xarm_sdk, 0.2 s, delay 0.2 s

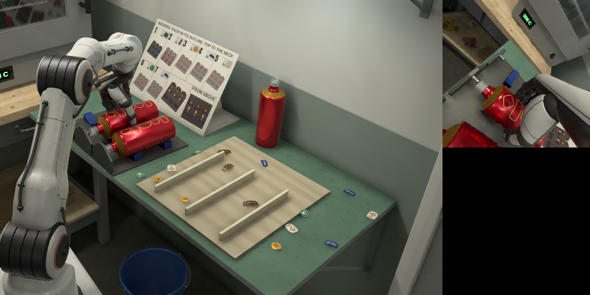R 539 522 70, 25 -18 -95, -9 97 -21, 76, tips 21 17 177, 30 115 178, 6 115 178, -18 113 173, -39 112 155. Base. Camera -144 -826 949, 53 65 -55, 80 -60 7
arm.set_servo_cartesian([539.3, 522.1, 69.8, -167.7, 13.2, -172.1])
arm.set_gripper_position(477)
arm.move_thumb(20.5, 17.5, 176.5)
arm.move_index(29.5, 115.1, 178.0)
arm.move_middle(6.1, 115.4, 178.3)
arm.move_ring(-17.5, 113.0, 172.8)
arm.move_little(-39.4, 111.9, 155.0)
base.move(0.0, 0.0, 0.0)

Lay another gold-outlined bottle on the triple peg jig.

arm.set_servo_cartesian([524.7, 520.7, 71.7, -167.6, 13.2, -172.1])
arm.set_gripper_position(383)
arm.move_thumb(20.1, 48.5, 171.6)
arm.move_index(29.8, 97.5, 176.0)
arm.move_middle(5.7, 106.0, 176.7)
arm.move_ring(-17.0, 107.6, 172.3)
arm.move_little(-39.4, 111.7, 155.0)
